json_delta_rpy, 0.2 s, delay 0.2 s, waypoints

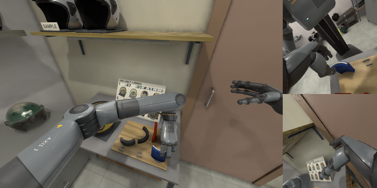R 477 -394 383, 46 86 -23, 89 -45 10, 96, tips 17 -13 122, 29 106 123, 6 107 125, -18 107 121. L 398 -110 131, -9 2 -100, 99 -11 -10, 38, tips 17 -19 123, 26 -74 125, 6 -73 124, -13 -40 66. Base. Camera 139 -2 607, 83 -2 -55, -2 -100 0

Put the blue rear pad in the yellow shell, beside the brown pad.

{"right": {"position": {"x": 0.1, "y": 0.0, "z": -0.1}}, "left": {"position": {"x": 1.8, "y": 0.2, "z": -23.8}, "grip": 0.25, "thumb": {"thumb_x": 0.0, "thumb_y": -6.4, "thumb_z": 0.0}, "index": {"index_x": -0.3, "index_y": 7.7, "index_z": 0.0}, "middle": {"middle_x": 0.0, "middle_y": 8.9, "middle_z": 0.0}, "ring": {"ring_x": -0.1, "ring_y": 0.0, "ring_z": 0.1}}, "base": {"forward": -0.2, "left": 0.0, "turn_left": 0.0}}
